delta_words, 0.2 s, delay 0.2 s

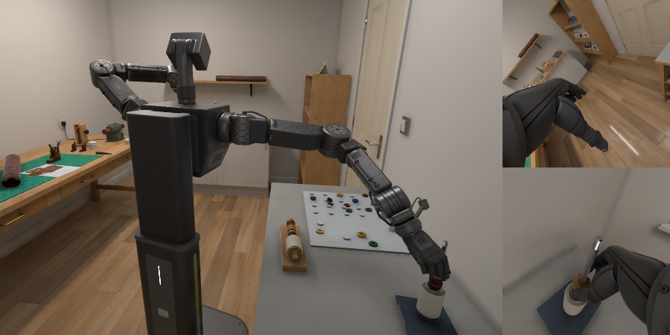R 474 467 597, 43 90 5, 15 -1 -99, 18, tips 13 17 104, 13 57 105, 6 37 57, -8 35 51, -18 34 46. L -321 193 1497, 0 100 0, -38 0 -92, 81, tips 13 10 103, 18 -89 104, 3 -89 105, -11 -90 102, -24 -88 86. Base. Camera 626, 1 31 95, 100 -2 0

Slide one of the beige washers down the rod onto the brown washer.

R left 26 up 3 away 3 ccw 1 open 4t500497500i500503500m500500500r500500499l500500500 L right 0 tipaway 0 B500500500
